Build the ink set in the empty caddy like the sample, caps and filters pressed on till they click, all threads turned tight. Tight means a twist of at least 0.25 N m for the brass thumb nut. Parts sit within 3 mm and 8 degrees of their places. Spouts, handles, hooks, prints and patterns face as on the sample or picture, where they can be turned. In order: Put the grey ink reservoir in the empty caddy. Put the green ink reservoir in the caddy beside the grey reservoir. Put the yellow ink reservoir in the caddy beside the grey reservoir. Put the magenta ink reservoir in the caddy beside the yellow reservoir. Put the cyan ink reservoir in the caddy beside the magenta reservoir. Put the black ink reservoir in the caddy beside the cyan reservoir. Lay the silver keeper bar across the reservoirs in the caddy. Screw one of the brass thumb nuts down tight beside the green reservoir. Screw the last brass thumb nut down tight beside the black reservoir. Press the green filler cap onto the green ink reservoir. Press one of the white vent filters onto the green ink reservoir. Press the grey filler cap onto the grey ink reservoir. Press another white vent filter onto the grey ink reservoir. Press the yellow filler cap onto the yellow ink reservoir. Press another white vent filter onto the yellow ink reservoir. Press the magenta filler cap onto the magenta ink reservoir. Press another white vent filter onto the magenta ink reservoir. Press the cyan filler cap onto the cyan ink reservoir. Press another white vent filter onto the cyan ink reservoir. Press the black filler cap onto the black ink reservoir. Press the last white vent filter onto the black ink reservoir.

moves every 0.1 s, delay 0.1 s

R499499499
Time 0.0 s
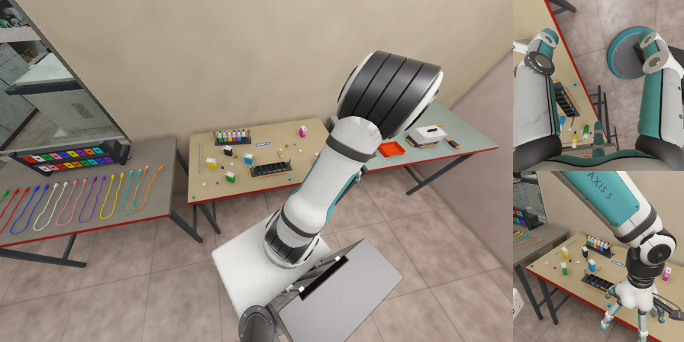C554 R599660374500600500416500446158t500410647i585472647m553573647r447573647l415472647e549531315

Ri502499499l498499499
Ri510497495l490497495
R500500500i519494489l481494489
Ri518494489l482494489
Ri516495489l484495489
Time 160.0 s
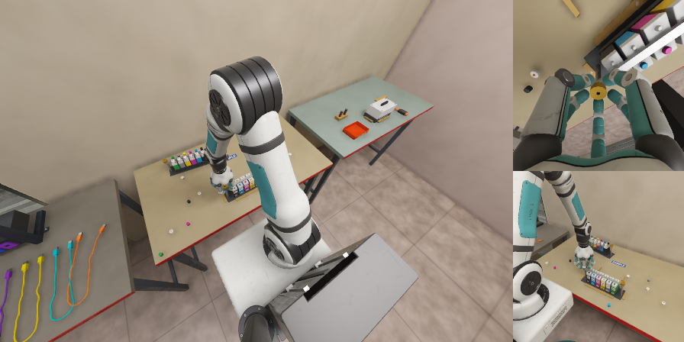C554 R463683365500600500547500412026t500479647i521493647m512517647r488517647l480493647e499535322

R501499500500516500500t500501500i495501500m496495500r503495500l506502500
R501500500500530501500i495501500m499499499r500499499l501500499
R502500500500541501500i495502500
R502500500500548500500t500506498i495502497m494493496r504492496l508502496
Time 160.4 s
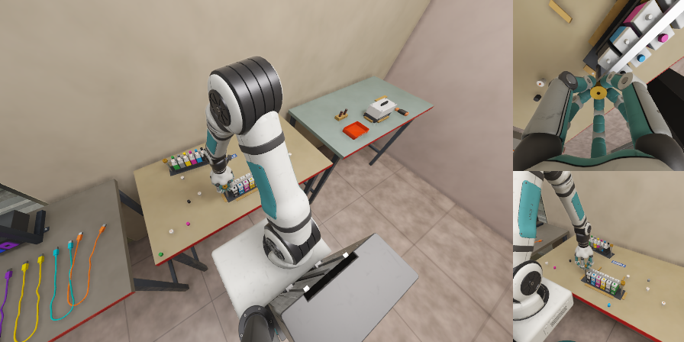C554 R463683365500600500518500402023t500480647i517494647m512515648r490516648l482494648e499535322

R501500500500551500500t500512494i487505492m489485491r510484491l518505491
R501499500500552500500t500517491i480507486m484479485r515477485l526508485
R501499500500552500500t500517490i478508485m483478483r515476483l526508484
R501499500500552500500t500517490
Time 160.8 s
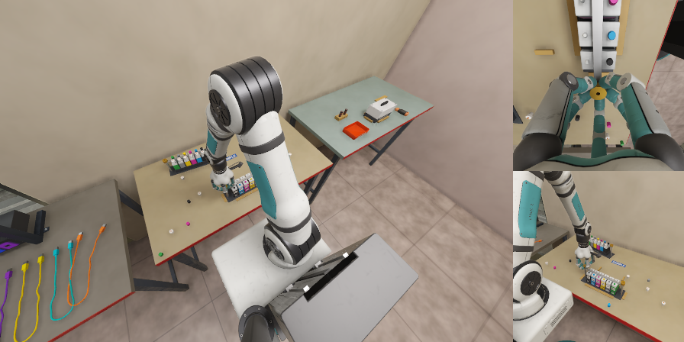C554 R463683365500600500445500417019t500482647i516493646m511513647r492515647l483495647e499536322

R501499500500552500500i479510485r513476483
R502499500500553500500
R502499500500554500500m483480483r512476483l526506483
R502499500500554500500
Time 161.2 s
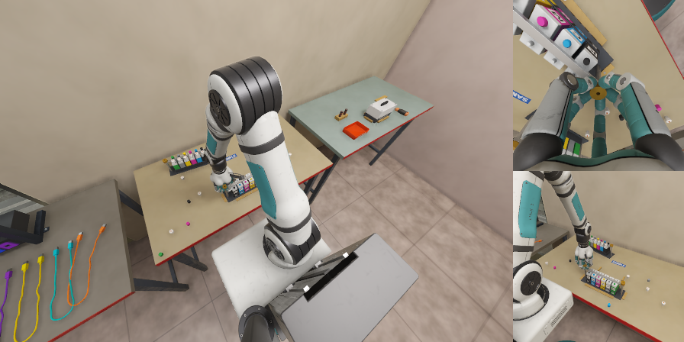C554 R463684364500600500402500480018t500482646i515493646m511513647r492515647l483496647e499536322

R502499500500554500500
R502499500500554500500
R502499500500554500500i480511485r511475483
R502499500500554500500
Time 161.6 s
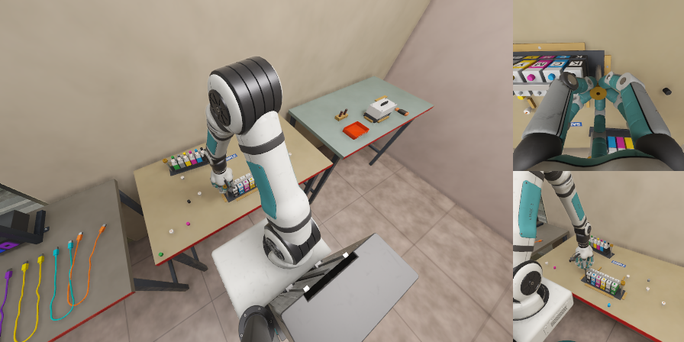C554 R463684365500600500412500548018t500482646i515493646m511513647r492515647l483495647e499536322

R502499500500554500500
R502499500500554500500
R502499500500554500500i480512486r511475483l526506483
R502499500500554501500
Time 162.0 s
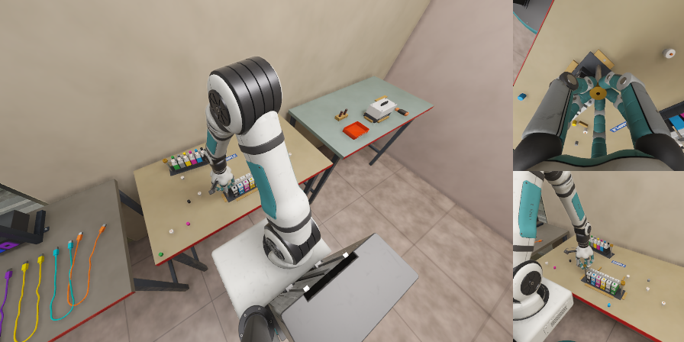C554 R463684365500600500484500599018t500482646i516493646m511513647r492515647l483495647e499536322

R502499499500553501500
R502499499500552500500
R502499499500551500500
R502499499500551500500
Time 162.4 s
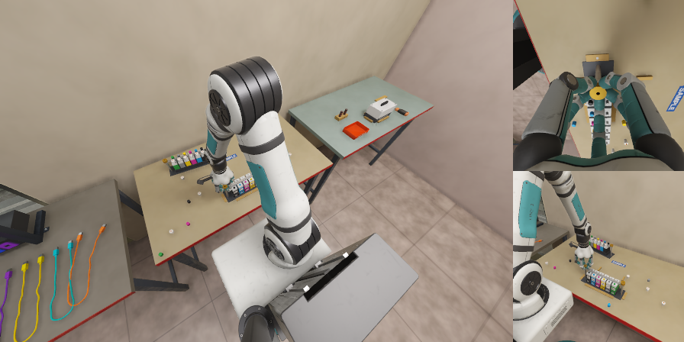C554 R463684365500600500550500586018t500482647i516494646m511513647r492515647l484495647e499536322

R502499499500552501500
R502499499500552501500
R501499500500552500500
R501499500500552500500t501517490i481512487r510475483l527506483
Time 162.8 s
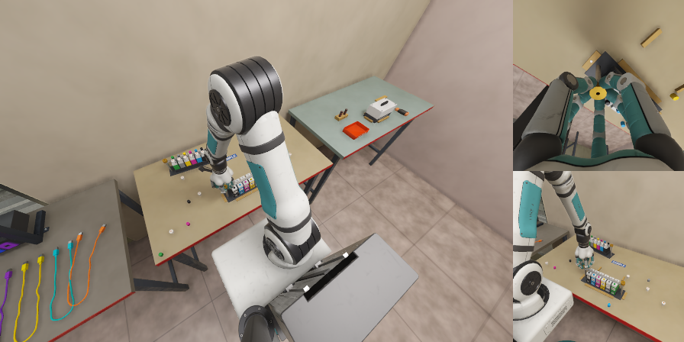C554 R463684364500600500596500527018t500482647i516494646m511513647r492515647l484495647e499536322

R501499500500551500500
R501499500500547500500
R501499500501540500500
R501499500501524500500
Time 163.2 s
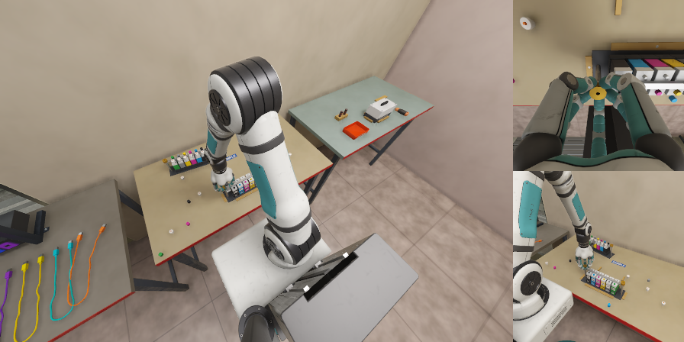C554 R463684365500600499589500455018t500482646i516494646m510513647r491515647l483494647e499536322

R501499500500509500500
hold
hold
Rt500510495i489506494m491488492r507485492l516504491
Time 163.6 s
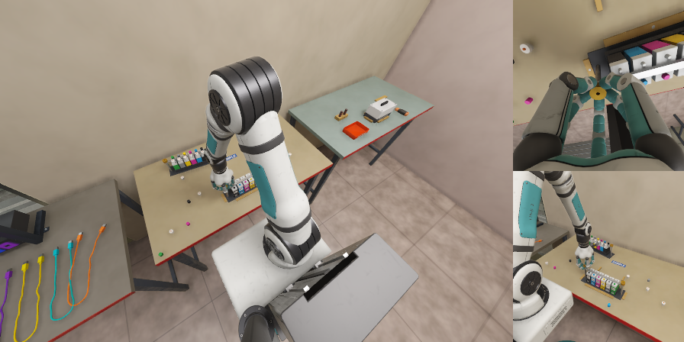C554 R463684365500600500577500436019t500482646i516494646m510513647r491515647l483494647e499536322

R501499499501499500500t500501499i499501499m499499499r501498499l502500499
Rt500499500i501500500m500501500r499500500l499500500
R501499500500499501500
R501499500500498501500t500500499i500500499m500500499r500500499
R501499500500496500500t500499499i501500499m500500499r500500499l500499499
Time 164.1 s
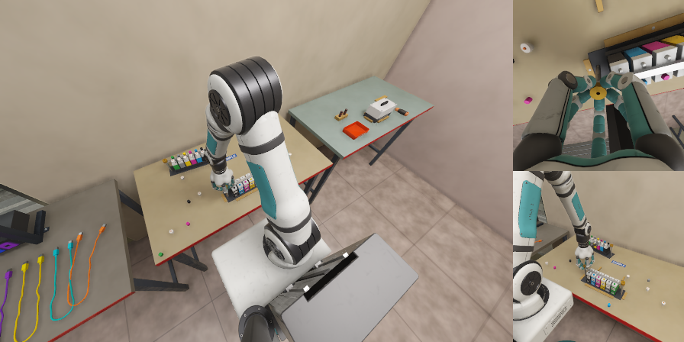C554 R463684365500600500578500437023t500480647i518493647m511515648r490516648l482494648e499536322

R501499499500485500500t500496499i504499499m502503499r498503499l496498499
R501499499500471500500t500494500i505499500m504505499r496504499l494498499
R502499500500459500500t500496501l495499500
R502499500500452500500t500499501m502502500r497501500l498500500
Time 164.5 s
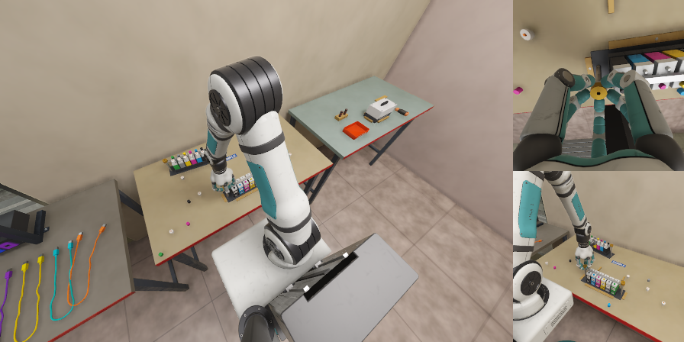C554 R463683364500600500590500457029t500477646i520493646m513518646r488519647l479492646e499535322

R502500500500449500500t500501500r499500500
R501499499500448500500
R501499499500449500500m499499500
R501499500500449500500
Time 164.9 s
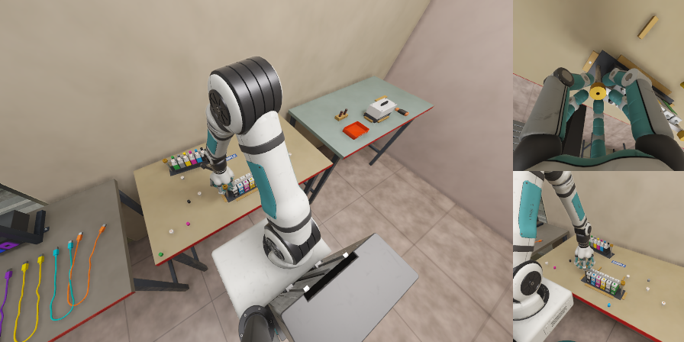C554 R463684364500600500596500529033t500476647i523492646m515520646r486520647l477492647e499536322

R502500500500448500500
R502499500500448500500
R502499499499448500500
R501499499499448500500
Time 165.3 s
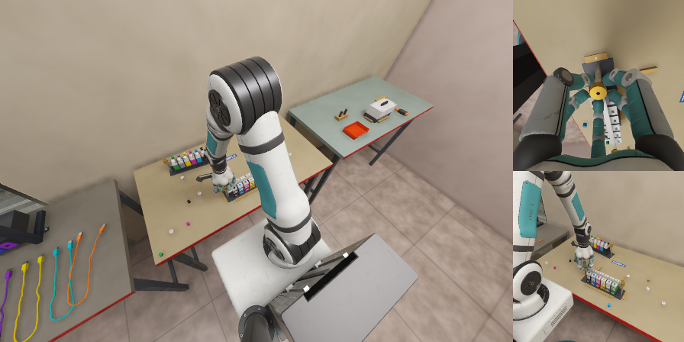C554 R463684365500600500548500588032t500476646i523492646m514519646r486520647l477492647e499536322

R501499500500447501500
R501499500500446501500
R502499500500446500500
R501499500500446500500
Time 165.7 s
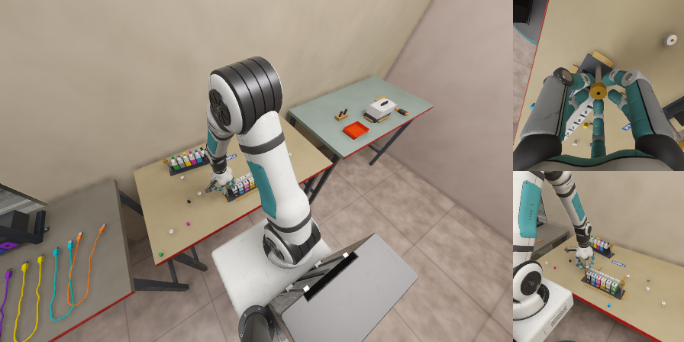C554 R463683365500600500462500593032t500476646i523492646m514519646r486520647l477492647e499536322

R501500499500446500500
R502500499500446500500
R502499499500446500500
R501499500500446500500
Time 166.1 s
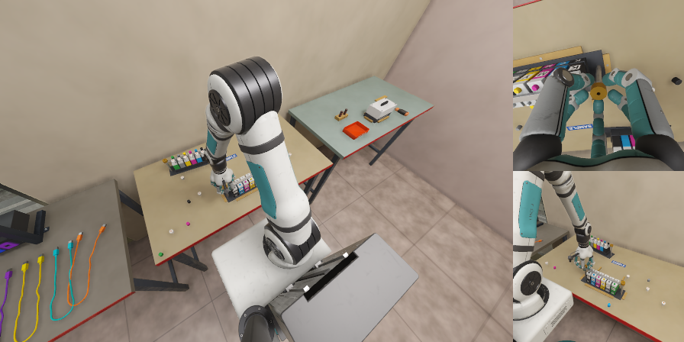C554 R463684364500600500407500537032t500476646i523492646m514519646r486520647l477492647e499536322

R501499500500447500500
R501499500500448500500
R502499499500448500500
R502499499500448500500
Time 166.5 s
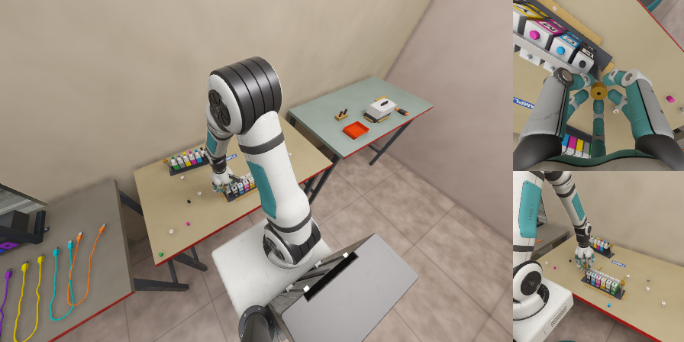C554 R463684365501600500405500469032t500476646i523492646m514519646r486520647l477492647e499536322

R501499500500448500500
R501499500500449501500
R501499500500449501500
R502499500500448500500
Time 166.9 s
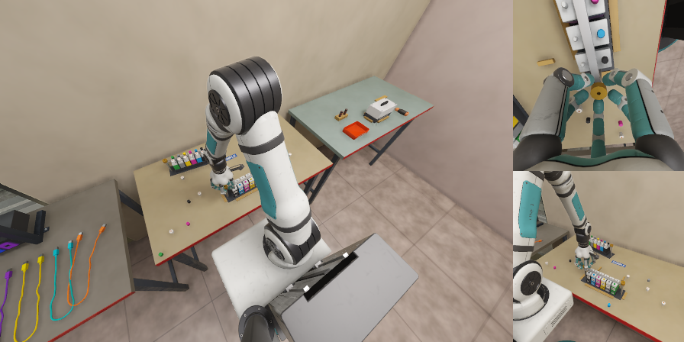C554 R463684365500600500454500411032t500476646i523492646m514519646r486520647l477492647e499536322

R502499500500448500500
R501499499500453500500
R501499499500459500500
R501499499500474500500
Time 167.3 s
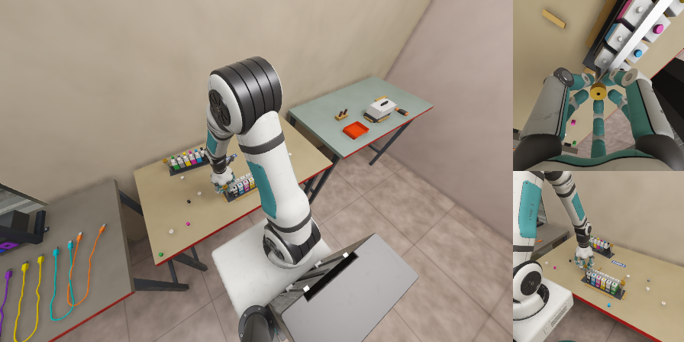C554 R463684364500600500533500406032t500476646i523492646m514519646r486520647l477492647e499536322

R502499500500490501500
hold
hold
Rt500501500l501500500
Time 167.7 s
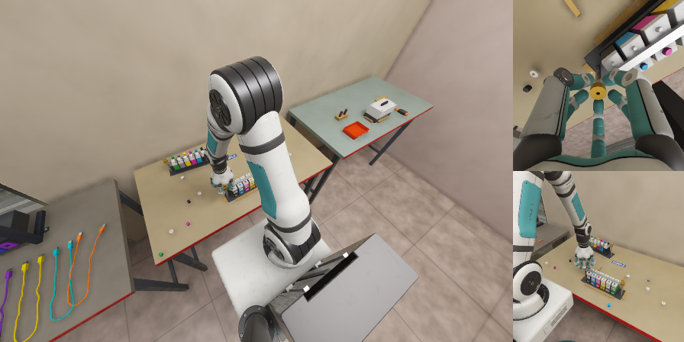C554 R463683364500600500548500412032t500476646i523492646m514519646r486520647l477492647e499535322

R501500500500501500500t500504500i497501500m498497500r503496500l504501500
Rt500505500m497496500l504502500
R501499499500504500500t500505500i496501500r503496500l505502500
R501499499500516500500t500505500i496502500m497496500r503496500l505502500
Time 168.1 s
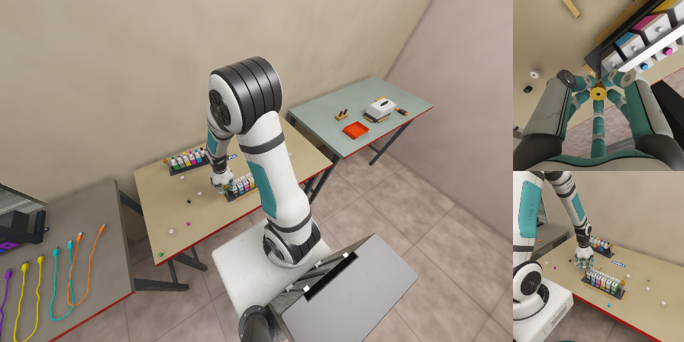C554 R463684364500600500546500411024t500481646i520493646m512516647r488517647l480494647e499536322

R501499499500530500500t500505500i496502500m497496500r503496500l505502500
R501499500500541500500t500499500i496502501m499500500r502497500l500500499
R502500500500548500500t500504498i496501498m496496497r503495497l506501497
R502500500500551500500t500511494i488504493m490488492r508488492l515504492
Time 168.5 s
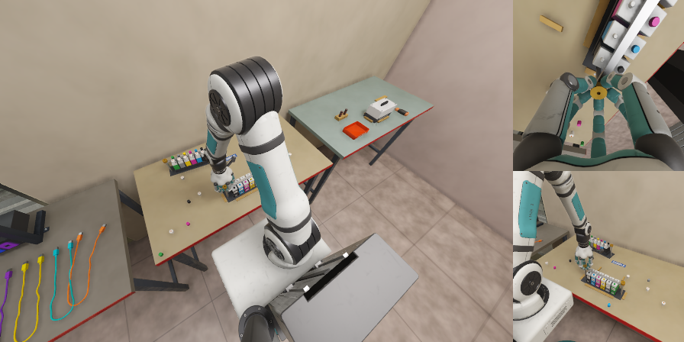C554 R463683365500600500500500400022t500481647i518494647m512515648r489515648l481494647e499536322

R501500500500552500500t500517491i480506487m485482486r513481486l523507487
R501499500500552500500t500518489i478507485m484480484r514480484l524508484
R501499499500552500500l523508485
R501499499500552500500t500517490
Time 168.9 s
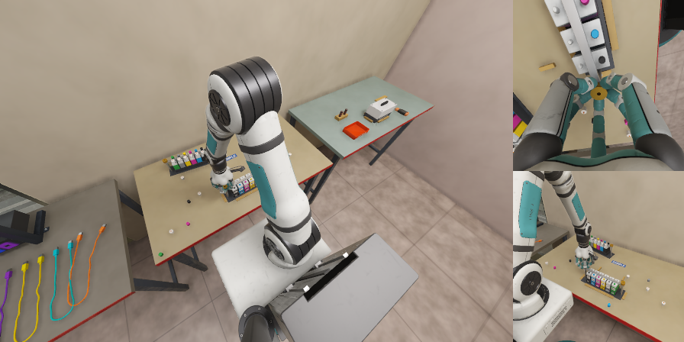C554 R463684365500600500430500428019t500483646i517495646m512514646r490514646l484494646e499536322

R501499499500553500500i479506486r513480485l522508486
R501499500500554500500m483482485
R501499500500554500500
R501499500500554500500
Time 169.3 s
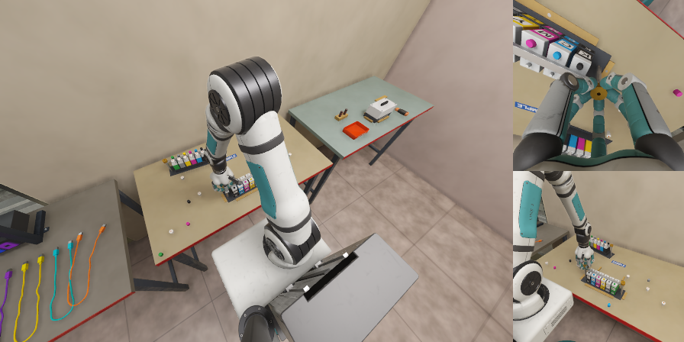C554 R463684364500600500400500509019t500483646i517495646m512514646r490514646l484494646e499536322

R501499500500554500500
R501499500500554500500
R501499500500554500500
R501499500500554500500
